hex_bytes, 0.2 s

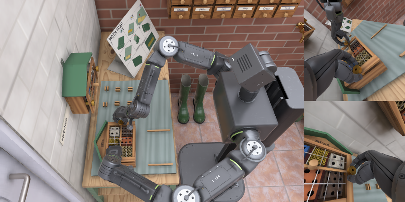R -145 1032 580, -4 100 2, -90 -4 44, 26, tips 12 21 105, 20 59 106, 5 59 105, -8 34 50, -18 34 45. L -141 1033 394, 0 100 4, 3 4 -100, 26, tips 14 -19 105, 20 -59 106, 5 -58 105, -8 -34 49, -18 -33 45. Base. Camera 1953, 1 83 56, 100 -1 0

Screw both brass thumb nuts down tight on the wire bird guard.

800800800800800800A1D8008008008008008008008108008008008197FD80080C800800800800800800A3480880D7F48008008008007F07FF800800800800800800800800800
